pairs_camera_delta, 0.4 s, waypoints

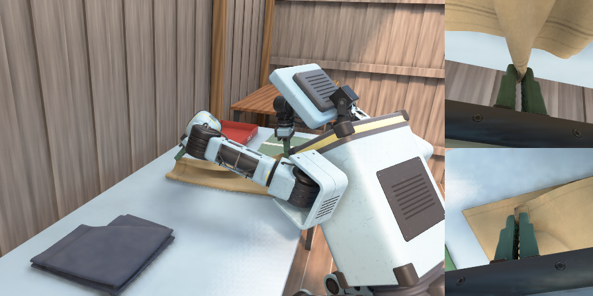R 268 26 1483, 10 95 28, -38 30 -87, 4. L -187 38 1532, -62 64 46, -35 30 -89, 8. Base. Camera 636, 4 -94 -34

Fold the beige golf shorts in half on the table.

R: position x=+6 y=+19 z=+29 rotation rx=+0.0 ry=-0.8 rz=-0.3 grip=-4 | L: position x=+4 y=+1 z=+23 rotation rx=-0.5 ry=+0.5 rz=-0.1 grip=-3 | base forward=+0 left=+0 turn_left=+0.0
